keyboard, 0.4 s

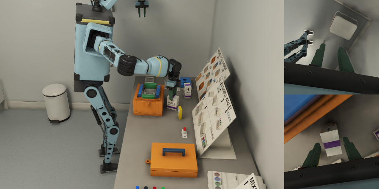R 177 940 1547, 1 100 0, 45 0 89, 55. L -14 680 2455, 1 100 0, 99 -1 13, 32. Base. Camera 1036, -1 51 86, 100 2 0

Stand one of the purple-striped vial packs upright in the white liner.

R> f6 x6
